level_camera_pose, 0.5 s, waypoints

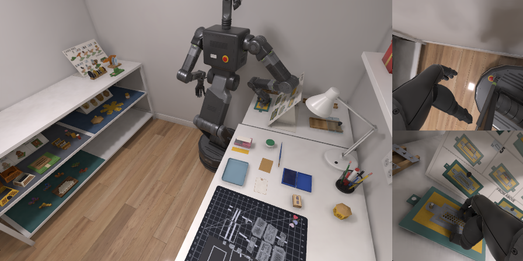R 508 941 1346, 4 99 10, 90 1 -44, 10, tips 18 28 106, 18 63 108, 6 43 69, -10 41 62, -21 40 56. L -1 1022 1655, 16 85 -51, 39 -53 -75, 96, tips 15 12 123, 21 -106 124, 4 -106 125, -13 -107 122, -28 -104 102. Base. Camera 1710, -4 67 74, 100 6 0
R627735587504599510590501456010t500500500i500500500m500500500r500500500l500500500 L500755664516585449539447425096t500500500i500500500m500500500r500500500l500500500 B500500500

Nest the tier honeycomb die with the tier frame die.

R627735587503599511590502457021t499493501i499510501m500500505r500499503l500499503
